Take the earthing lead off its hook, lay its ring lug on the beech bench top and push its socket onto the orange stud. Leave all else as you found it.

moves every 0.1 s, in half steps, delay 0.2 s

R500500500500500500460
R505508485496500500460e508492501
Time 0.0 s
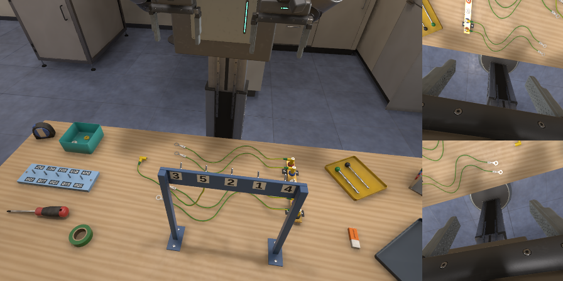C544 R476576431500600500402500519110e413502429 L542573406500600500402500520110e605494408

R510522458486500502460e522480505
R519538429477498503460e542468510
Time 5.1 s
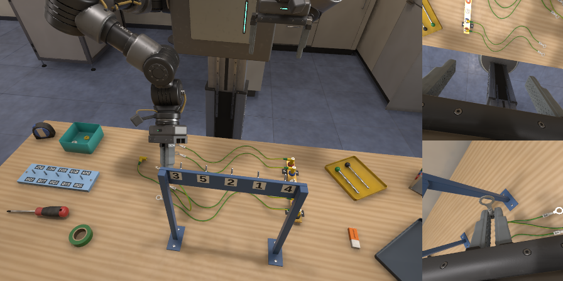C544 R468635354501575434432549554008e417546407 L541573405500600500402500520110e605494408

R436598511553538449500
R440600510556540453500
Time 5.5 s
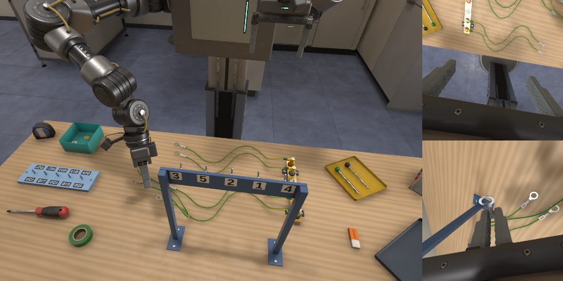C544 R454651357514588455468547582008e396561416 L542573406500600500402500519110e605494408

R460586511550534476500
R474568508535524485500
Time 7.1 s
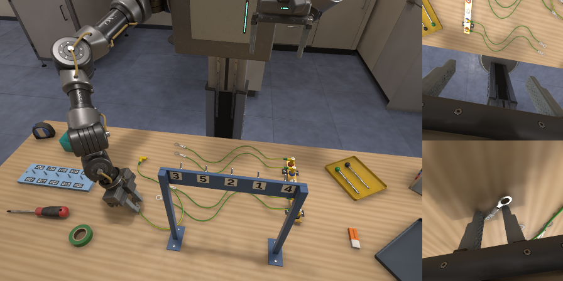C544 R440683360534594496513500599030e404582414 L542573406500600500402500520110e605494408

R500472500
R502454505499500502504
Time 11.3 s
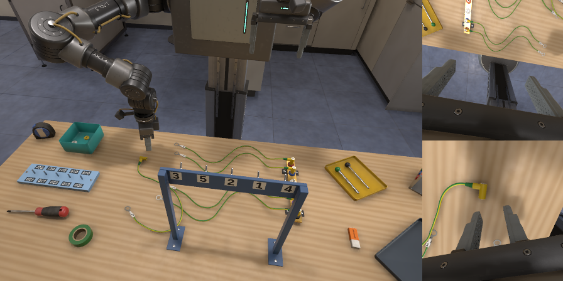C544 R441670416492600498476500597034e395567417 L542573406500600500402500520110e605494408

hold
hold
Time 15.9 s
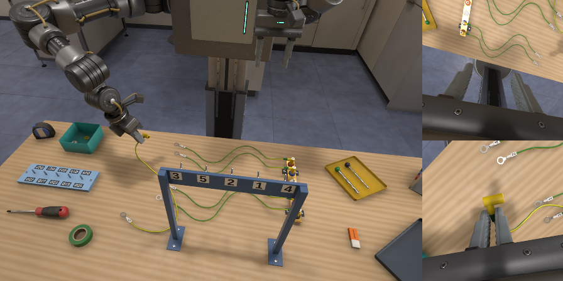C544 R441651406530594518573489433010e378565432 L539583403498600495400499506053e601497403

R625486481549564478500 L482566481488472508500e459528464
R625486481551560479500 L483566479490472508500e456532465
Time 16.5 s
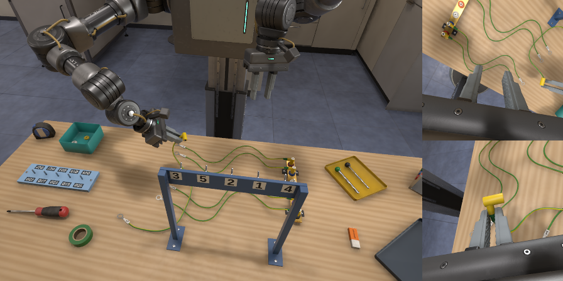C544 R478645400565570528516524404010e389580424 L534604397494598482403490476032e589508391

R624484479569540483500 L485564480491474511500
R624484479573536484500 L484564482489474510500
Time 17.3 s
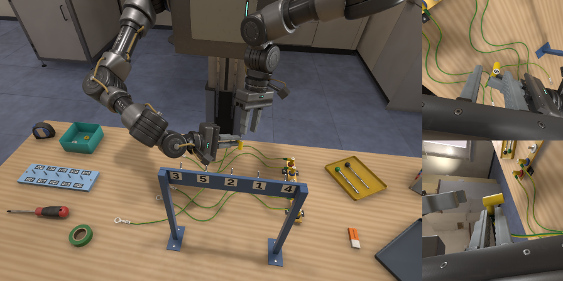C544 R524638392591525533489592462010e419607418 L528629389489594466421472446032e571528380

hold
R500500500
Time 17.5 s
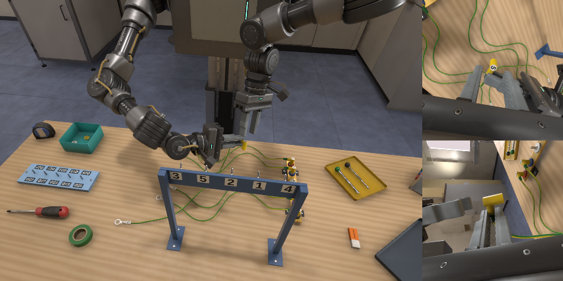C544 R525638392592523533489593466010e420608418 L528629389489593466421471446032e571529379

hold
hold
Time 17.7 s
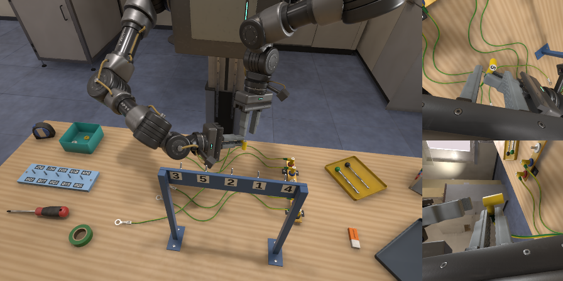C544 R525638392592523533489593466010e420608418 L527629389489593466421471446032e571529379

hold
hold
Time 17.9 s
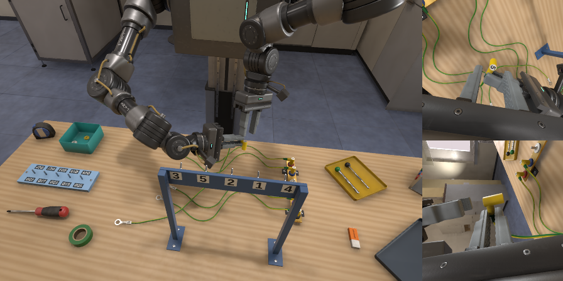C544 R525638392592523533489593466010e420608418 L527629389489593466421471446032e571529379

hold
hold
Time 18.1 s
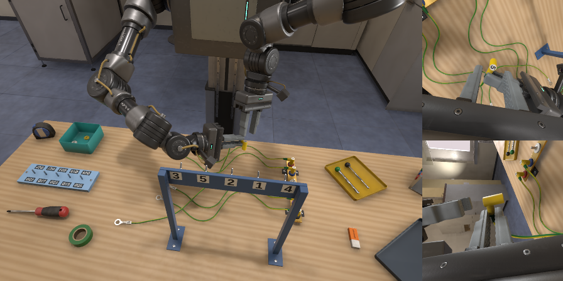C544 R525638392592523533489593465010e420608418 L528629389489593466421471446032e571529379

hold
L497524492496510498495
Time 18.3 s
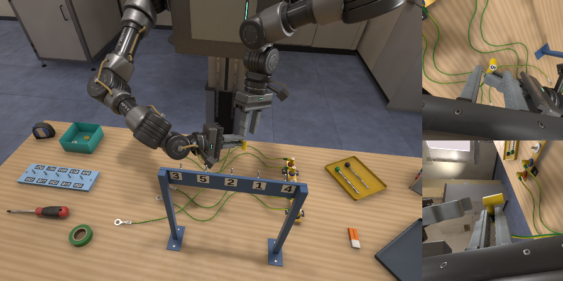C544 R525638392592523533489593465010e420608418 L528629389489593466421471446032e571529379

L494546484494518499500
L493552481496514500500
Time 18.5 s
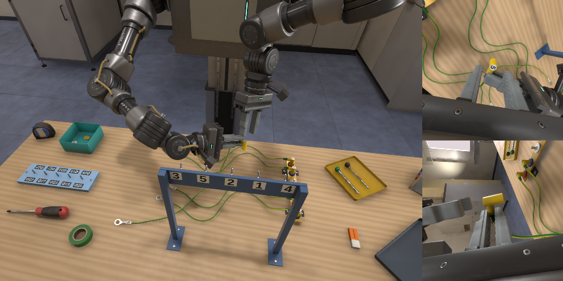C544 R525638392592523533489593465010e420608418 L528629389489593466421471446032e571529379

L495542482
L498526490500502500500
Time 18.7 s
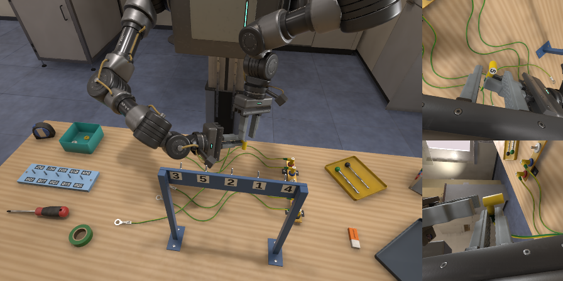C544 R525638392592523533489593465010e420608418 L527634387488593465418470452030e572535378

hold
hold
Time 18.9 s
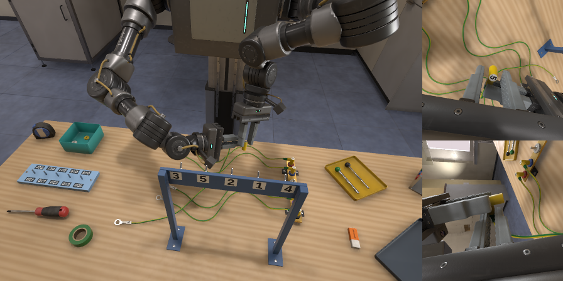C544 R525638392592523533489593465010e420608418 L526639385487593464417470454027e573540376

hold
L498500499500500500473
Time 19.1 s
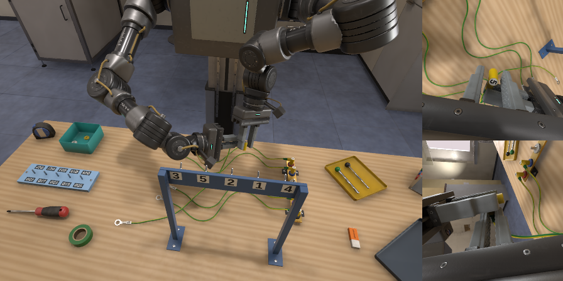C544 R525638392592523533489593465010e420608418 L526640385487593465416470454027e573542376

hold
L500500500
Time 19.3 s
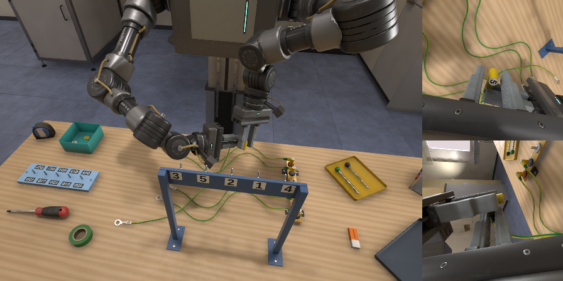C544 R525638392592523533489593465010e420608418 L526640385486593465416470454027e573542376

hold
hold
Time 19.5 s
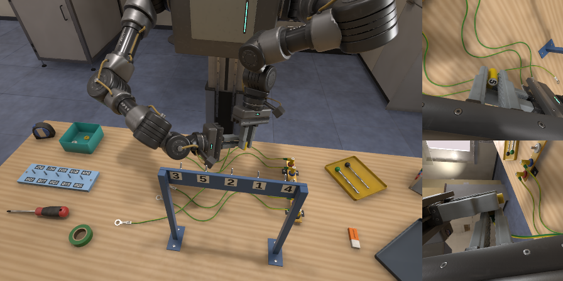C544 R525638392592523533489593465010e420608418 L526640385486593465416470454014e573542376

hold
hold
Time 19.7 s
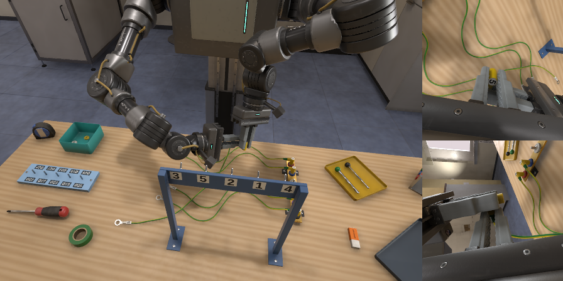C544 R525638392592523533489593465010e420608418 L526640385487593465416470454013e573542376

hold
R500500500500500500515
hold
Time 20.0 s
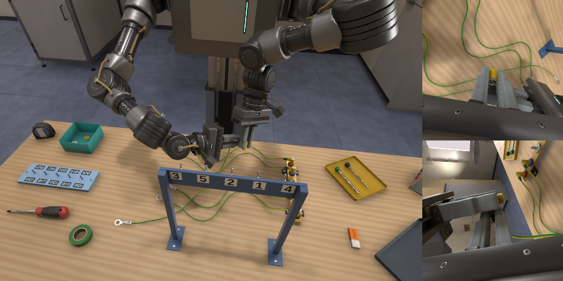C544 R525638392592523533489593465010e421608418 L526640385487593465416470454013e573542376

hold
hold
hold
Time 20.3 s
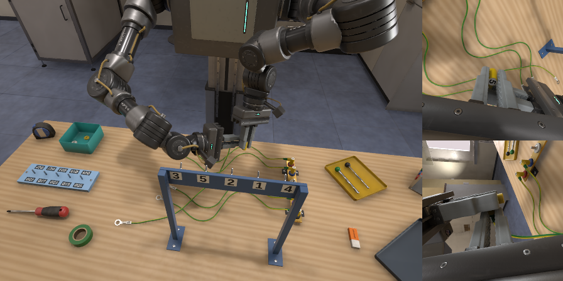C544 R525638392592523533489593465014e421608418 L526640385487593465416470454013e573542376

hold
R488496497
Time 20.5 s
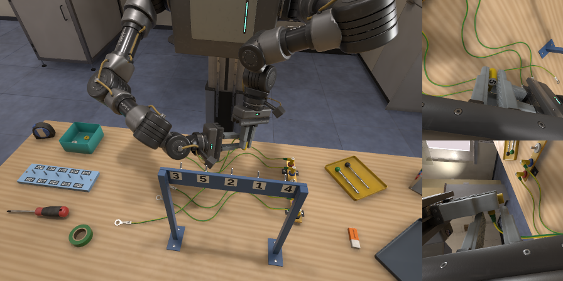C544 R525638392592523533489593465025e421608418 L526640385487593465416470454013e573542376

R472492490
R446482484500500500540
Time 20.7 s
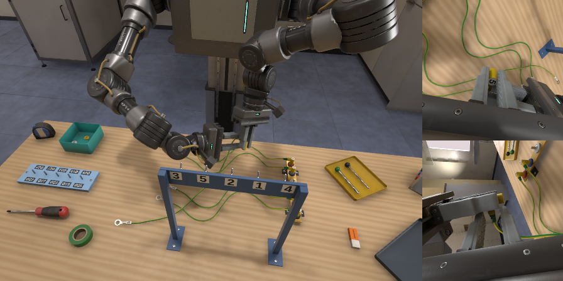C544 R525638392592523533489593465025e421608418 L526640385487593465416470454013e573542376

R422470483500500500540
R402458484500500500540e428458509 L510504498504490502500
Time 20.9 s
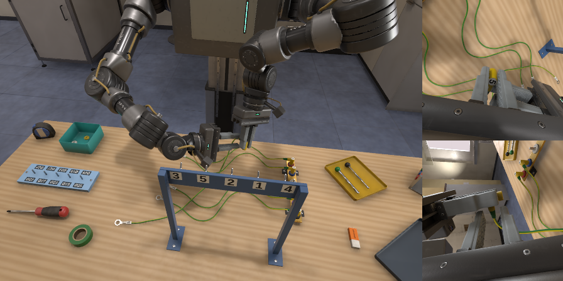C544 R521637391592523533489593465025e419607418 L526640385486593465416470454013e573542376

R392446491500500500535 L531512494513474506500
R402446493 L556522488523454508500
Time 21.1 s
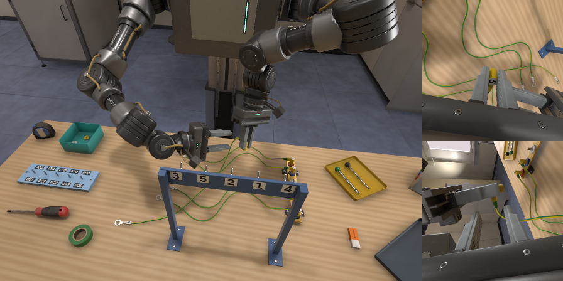C544 R512634389592523532489593465043e414604419 L526640385487593465417470453013e573542376

R424456494 L580530483531436509500e611522506
R455474497 L594536481533426508500e619524514
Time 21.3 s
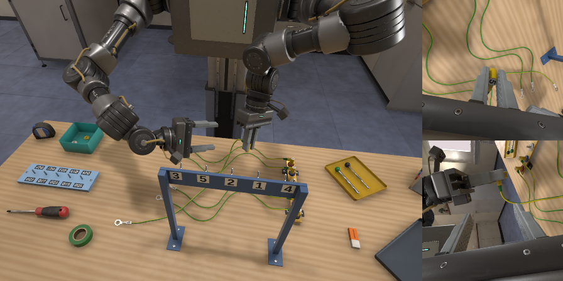C544 R501628388592523532488593465071e405600420 L530642384488594469424471442013e577543376

R481486498 L599538479532420506500e612526520
L595540479532418501500e598526522
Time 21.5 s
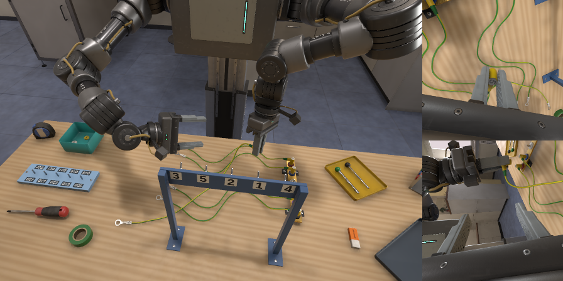C544 R495625388592523532488593465071e399596422 L536644383491596475436475427013e588545376

L590540481529418498500e578530522
L583546482522436495500e562532519
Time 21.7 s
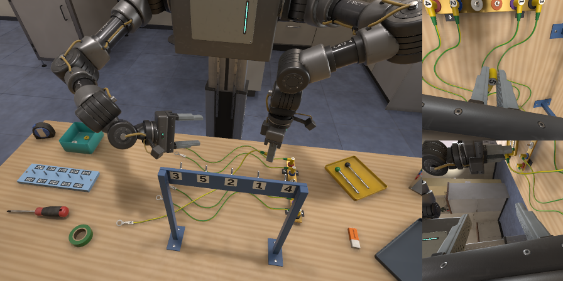C544 R492623387592523532488593465071e398594423 L547648380495599485460484410013e600548378

L572554482512468497500e549538518
L558554482e539534515
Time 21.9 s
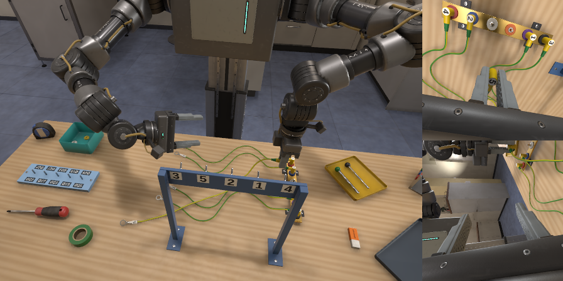C544 R492623387592523532489593465071e398594423 L559654378499600497495497400013e609551380

Re499500502 L542546488e531534514
L525530494e523526508
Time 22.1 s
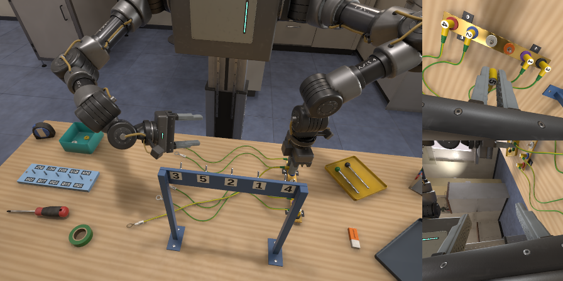C544 R492623387592523532489593465071e398594422 L566660376500600501504501400013e614555382

L511514496e509514504
Le504504502
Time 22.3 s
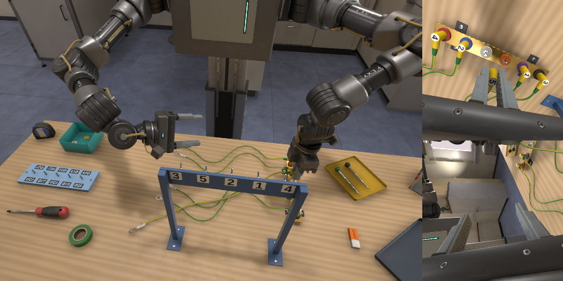C544 R492623387592523532489593465071e398594423 L570664375500600501503501400013e618558384

hold
hold
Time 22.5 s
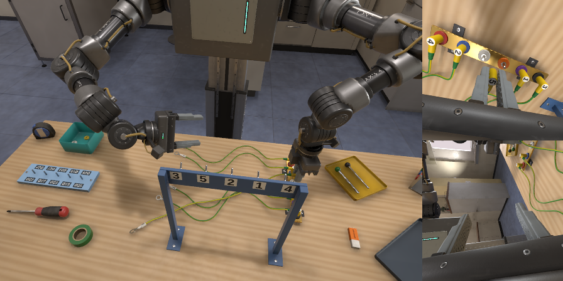C544 R492623387592523532489593465071e398594422 L571665374500600500503500400013e619560384

L499502487
L500508471
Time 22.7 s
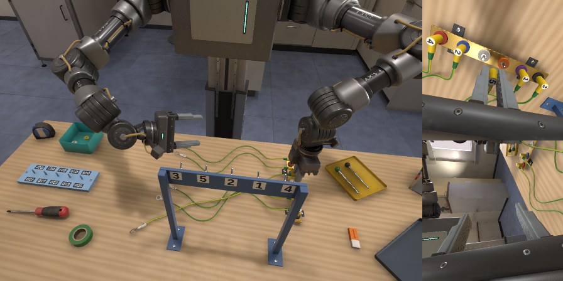C544 R492623387592523532489593465071e398594422 L570665374500600500503500400013e619560384

L500516471
L500522480
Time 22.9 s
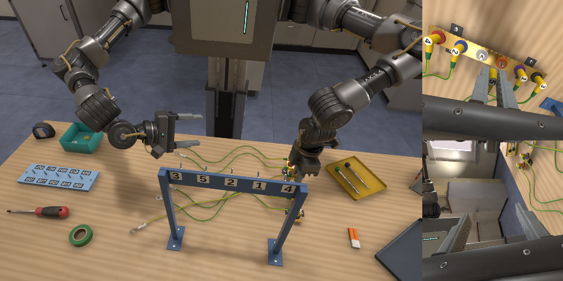C544 R492623387592523532489593465071e398594422 L570666373500600500503500400013e619560384

L501524492
L501524498
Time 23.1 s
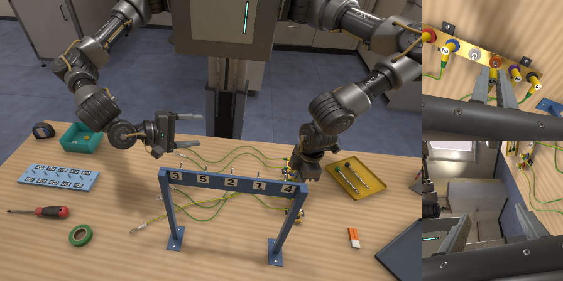C544 R492623387592523532489593465071e398594422 L570667370500600501503501400013e618561384

L500520500
L500518500
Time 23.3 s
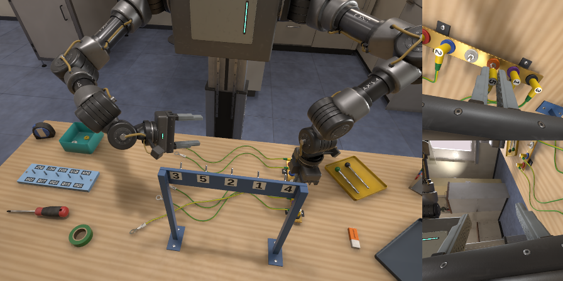C544 R492623387592523532489593465071e398594422 L571670369500600501503501400013e617563383

L500516500
L499518502
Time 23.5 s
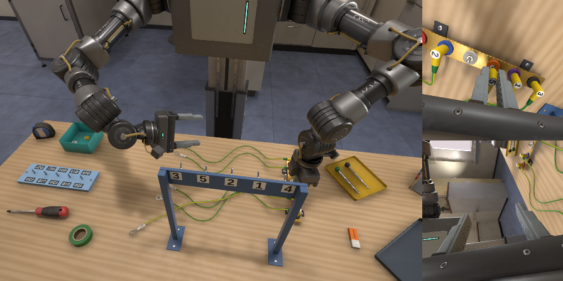C544 R492623387592523532489593465071e398594422 L571672369500600501503501400013e617565383

L499516502
hold
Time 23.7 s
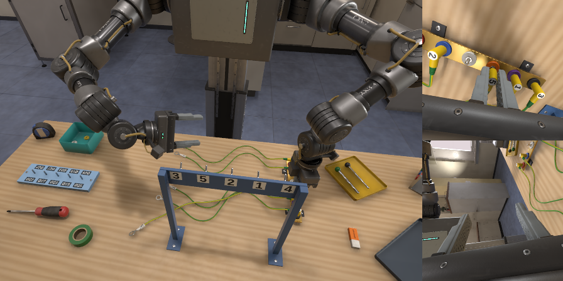C544 R492623387592523532489593465071e398594422 L571673369500600500503500400013e616566383

hold
L500500500500500500500
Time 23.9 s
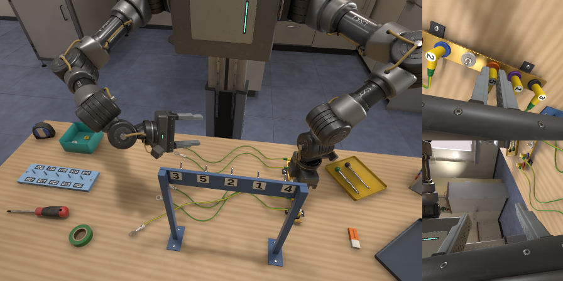C544 R492623387592523532489593465071e398594422 L571674369500600500503500400013e616566383

hold
hold
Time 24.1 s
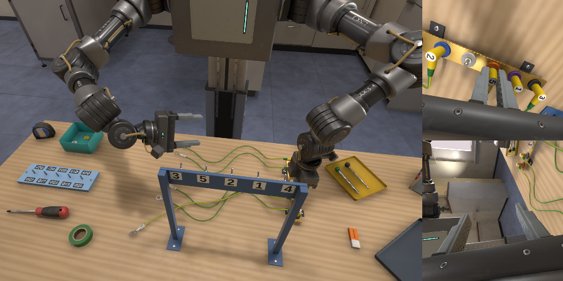C544 R492623387592523532489593465071e398594422 L571674369500600500503500400013e616567383

hold
L500500500500500500510
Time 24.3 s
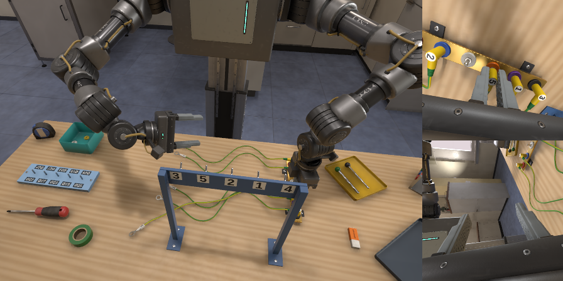C544 R492623387592523532489593465071e398594422 L571674369500600500503500400013e616566383

L500500500500500500508
hold
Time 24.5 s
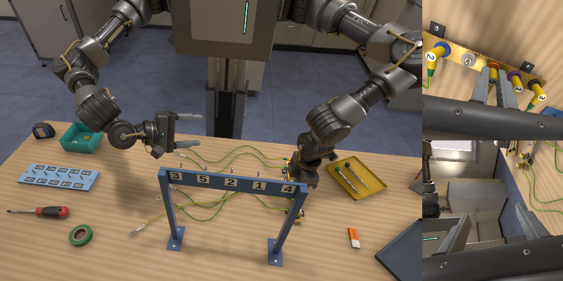C544 R492623387592523532489593465071e398594422 L571674369500600500503500400013e616566383

hold
L500500500
